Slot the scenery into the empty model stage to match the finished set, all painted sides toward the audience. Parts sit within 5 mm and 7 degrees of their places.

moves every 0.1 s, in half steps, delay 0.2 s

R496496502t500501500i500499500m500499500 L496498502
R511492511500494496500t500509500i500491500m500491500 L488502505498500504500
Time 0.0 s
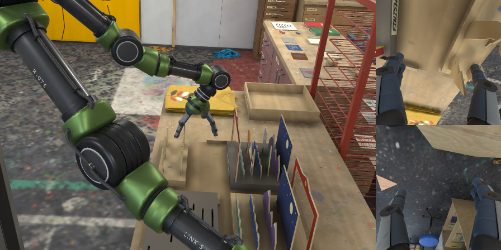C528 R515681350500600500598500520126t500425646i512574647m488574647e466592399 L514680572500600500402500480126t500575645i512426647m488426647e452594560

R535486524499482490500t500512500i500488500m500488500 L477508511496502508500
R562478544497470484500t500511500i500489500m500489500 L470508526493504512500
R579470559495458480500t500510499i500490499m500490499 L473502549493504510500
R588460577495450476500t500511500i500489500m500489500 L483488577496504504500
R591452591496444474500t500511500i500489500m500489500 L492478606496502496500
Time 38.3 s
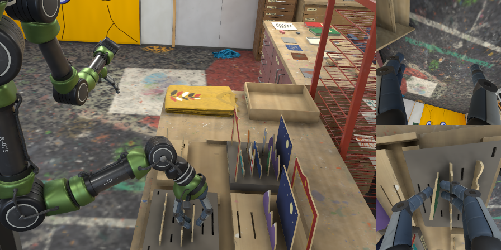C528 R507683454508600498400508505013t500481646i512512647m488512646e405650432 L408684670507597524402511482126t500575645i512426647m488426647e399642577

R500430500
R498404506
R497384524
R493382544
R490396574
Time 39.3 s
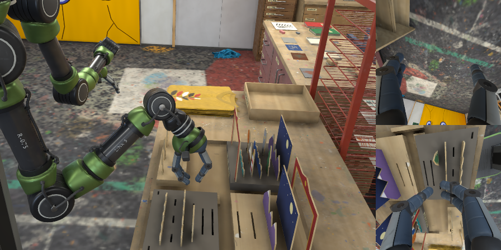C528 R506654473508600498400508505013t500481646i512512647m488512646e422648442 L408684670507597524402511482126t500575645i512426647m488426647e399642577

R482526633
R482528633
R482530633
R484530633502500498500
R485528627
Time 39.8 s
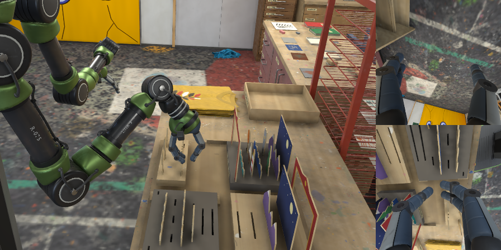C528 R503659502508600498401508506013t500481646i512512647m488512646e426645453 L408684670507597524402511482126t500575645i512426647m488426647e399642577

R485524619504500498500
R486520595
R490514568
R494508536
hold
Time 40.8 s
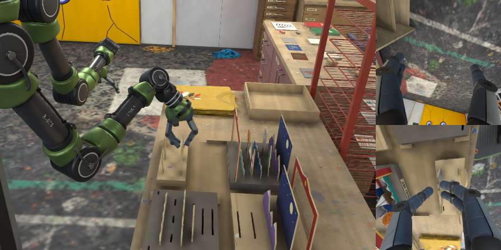C528 R500665530509600500401509506013t500481646i512512647m488512646e429641465 L408684670507597524402511482126t500575645i512426647m488426647e398642577

R498542498
R496554498
R496554498
R496546498
R498526498
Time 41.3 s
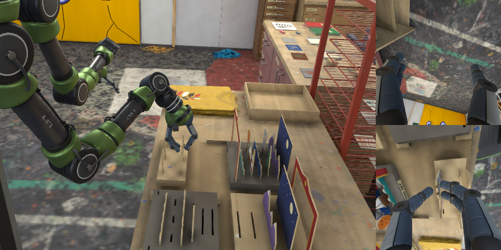C528 R500672530509600499401509506013t500481646i512512647m488512646e428642464 L408684670507597524402511482126t500575645i512426647m488426647e398642577

hold
hold
hold
Rt500508500i500493498m500493498
hold
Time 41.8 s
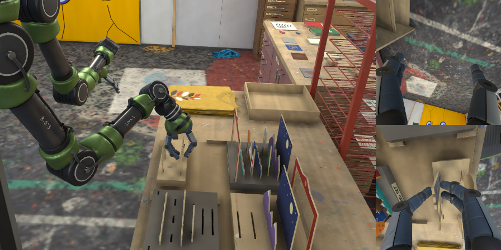C528 R500677530509600500401509506013t500481646i512512647m488512646e428642463 L408684670507597524402511482126t500575645i512426647m488426647e399642577

hold
Ri500497499
Rt500504499i500497499m500497499
Rt500505498i500495498m500495499
Rt500507497i500494497m500493498
Rt500507497i500492496m500492497
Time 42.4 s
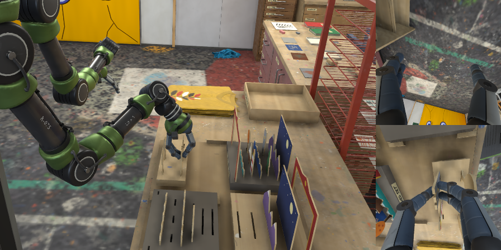C528 R500677530509600500401509506001t500488646i512506645m488506645e428642463 L408684670507597524402511482126t500575645i512426647m488426647e399642577

Rt500508497i500492496m500492497
Rt500509496i500491495m500492496
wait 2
R498486498
R498468498
R498438496
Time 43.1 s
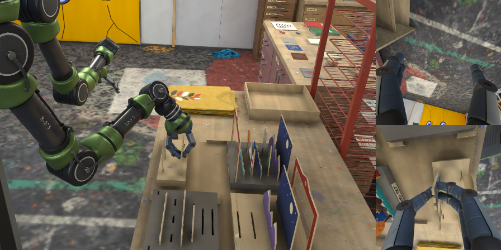C528 R500677530509600500401509506000t500488646i512504644m488504644e428642463 L408684670507597524402511482126t500575645i512426647m488426647e399642577

R500412492
R504396474
R509398452
R515426421
R520460395
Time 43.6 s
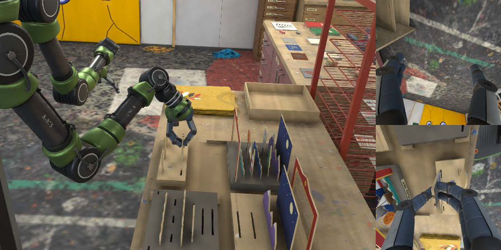C528 R500660527509600500401509506000t500488646i512504644m488504645e430641465 L408684670507597524402511482126t500575645i512426647m488426647e399642577

R523496377
R525516373
R523528373
R523534377
R521540387
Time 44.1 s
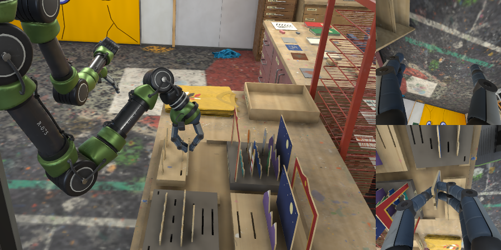C528 R505658504509600500401509506000t500488646i512504644m488504645e427645453 L408684670507597524402511482126t500575645i512426647m488426647e398642577

R520546401
R514546429
R509542454
R501528478
hold
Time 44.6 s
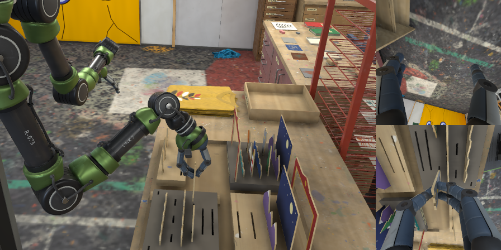C528 R509667485509600500401509506000t500488646i512504644m488504645e421648443 L408684670507597524402511482126t500575645i512426647m488426647e399642577

hold
hold
hold
R498504498502498500500
R498510498504498498500
R498516498
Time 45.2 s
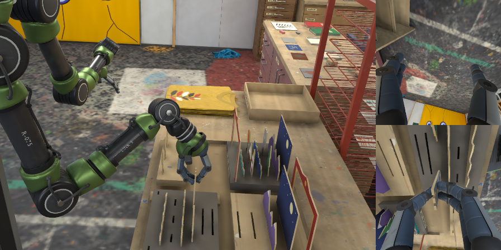C528 R509669484509600500401509506000t500488646i512504644m488504645e420649442 L408684670507597524402511482126t500575645i512426647m488426647e399642577

R498516498
R498520498
R498524498
R498528498
R498526498
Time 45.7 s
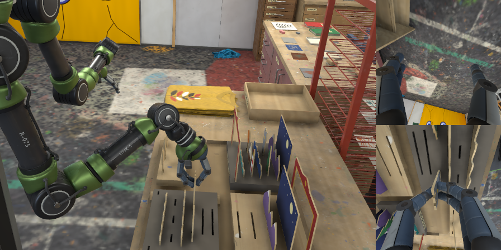C528 R509673485510600501401510505000t500488646i512504644m488504645e418649440 L408684670507597524402511482126t500575645i512426647m488426647e399642577

R498518498
hold
hold
hold
Rt500493499i500511504m500511504
Rt500494498i500512504m500512504
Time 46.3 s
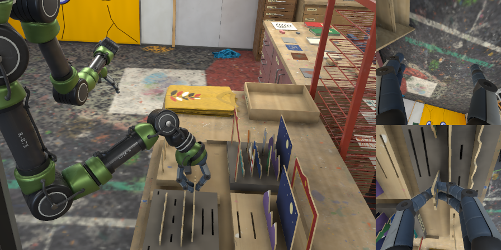C528 R509676485510600501401510506000t500488646i512504644m488504644e417649440 L408684670507597524402511482126t500575645i512426647m488426647e399642577

Ri500512504m500512504
Rt500491500i500505502m500505502
Rt500493501i500499500m500499499
Ri500496499m500496498
Rt500498501
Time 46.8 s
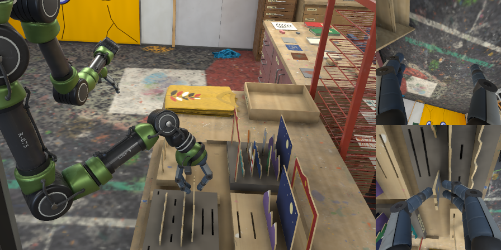C528 R509676485510600501401510505020t500477645i512515648m488514648e417649440 L408684670507597524402511482126t500575645i512426647m488426647e399642577

hold
hold
hold
hold
hold
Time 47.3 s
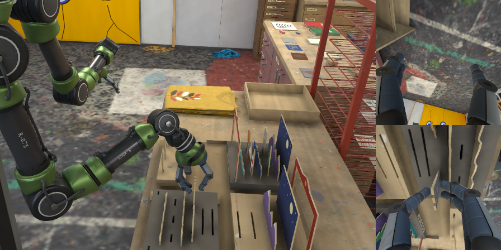C528 R509676485510600501401510505019t500476645i512512647m488512647e417649440 L408684670507597524402511482126t500575645i512426647m488426647e399642577

hold
R498484496
R498466496
R500434496
R502412496
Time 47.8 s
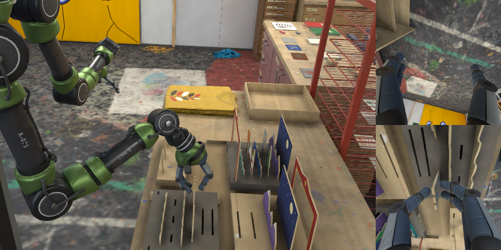C528 R509674484510600502401510505019t500476645i512512647m488512647e418649440 L408684670507597524402511482126t500575645i512426647m488426647e399642577

R515392491
R533392484
R564426474500500494500
R590470463499500490500
R605514456499500486500
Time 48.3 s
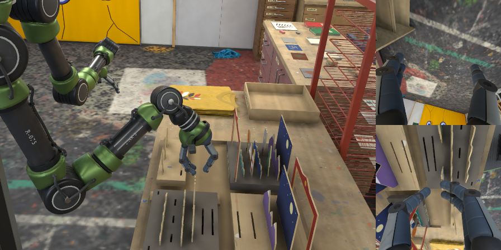C528 R516655482511599502401511505019t500476645i512512647m488512647e427647445 L408684670507597524402511482126t500575645i512426647m488426647e399642577

R611540454499500486500
R609552456499500486500
R609558456499500486500
R609558458499500486500
R609560458499500486500
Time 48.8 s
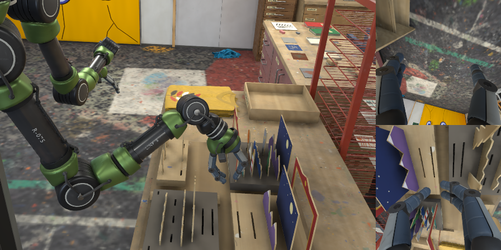C528 R537662474519598501402519505019t500476645i512512647m488512647e435644444 L408684670507597524402511482126t500575645i512426647m488426647e399642577

R605556460499502486500
R596552462499502486500
R576540468
R553530477498500492500
R529518486
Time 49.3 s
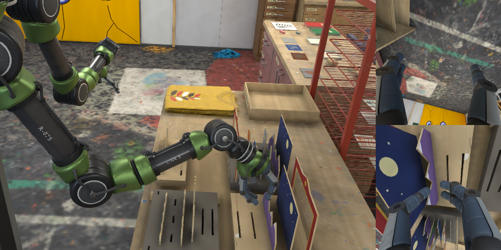C528 R558673466527596499404527506019t500476645i512512647m488512647e445641443 L408684670507597524402511482126t500575645i512426647m488426647e398642577

hold
hold
hold
R498512500
R498524500
R498544498500500498500
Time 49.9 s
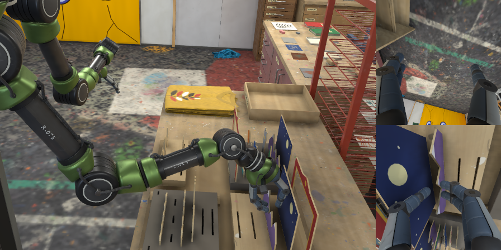C528 R562675464529596499405529506019t500476645i512512647m488512647e447640443 L408684670507597524402511482126t500575645i512426647m488426647e398642577

R498556498
R498556498
R498546498
R498526498
R498512498
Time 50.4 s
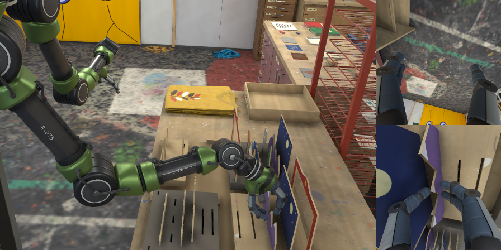C528 R562685465530595499405530506019t500476645i512512647m488512647e445640443 L408684670507597524402511482126t500575645i512426647m488426647e398642577

hold
hold
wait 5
Rt500509500i500488495m500488495
hold
Rt500509500i500489495m500489495
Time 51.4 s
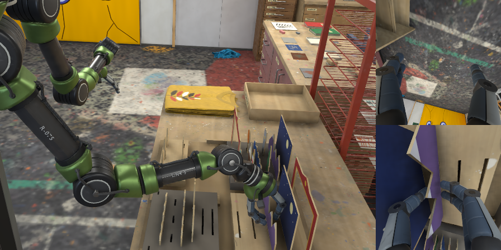C528 R562687465530595499405530506015t500477645i512510646m488510646e445640443 L408684670507597524402511482126t500575645i512426647m488426647e398642577

Ri500494496m500493496
Rt500505500i500494496m500494496
Rt500507499i500493495m500493495
Rt500510498i500492494m500492494
Rt500512497i500490494m500490494
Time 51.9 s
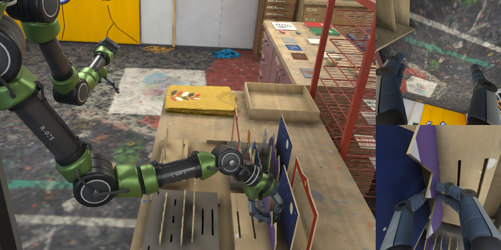C528 R562687465530595499405530506000t500483647i512499640m488499640e445640443 L408684670507597524402511482126t500575645i512426647m488426647e398642577

Rt500514495i500490494m500490494
Rt500514494i500490493m500490493
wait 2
R498484498
R498466498
R498438498
